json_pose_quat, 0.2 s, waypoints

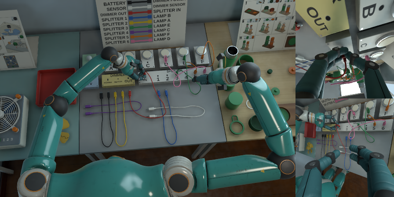R 437 -361 285, 34 47 -81, 17 -88 -44, 21, tips 0 -19 146, 12 18 147, -12 19 147. L 599 -147 57, 1 -57 -82, 95 -26 19, 0, tips 0 8 145, 12 0 144, -12 -12 147. Base. Camera -19 -120 1270, 37 -3 -93, -8 -100 0
{"right": {"position": [0.437, -0.361, 0.285], "rotation": [0.240, -0.951, -0.042, -0.188], "gripper": 0.021, "thumb": [0.000, -0.019, 0.146], "index": [0.012, 0.018, 0.147], "middle": [-0.012, 0.019, 0.147]}, "left": {"position": [0.599, -0.147, 0.057], "rotation": [0.246, 0.776, 0.555, -0.170], "gripper": 0.000, "thumb": [0.000, 0.008, 0.145], "index": [0.012, 0.000, 0.144], "middle": [-0.012, -0.012, 0.147]}, "base": [0.000, 0.000, 0.000]}

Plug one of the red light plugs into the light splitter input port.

{"right": {"position": [0.437, -0.361, 0.284], "thumb": [0.000, -0.020, 0.146], "middle": [-0.012, 0.020, 0.147]}, "left": {"position": [0.599, -0.147, 0.051], "rotation": [0.245, 0.777, 0.555, -0.170], "thumb": [0.000, -0.004, 0.139], "index": [0.012, 0.004, 0.141], "middle": [-0.012, 0.005, 0.139]}}
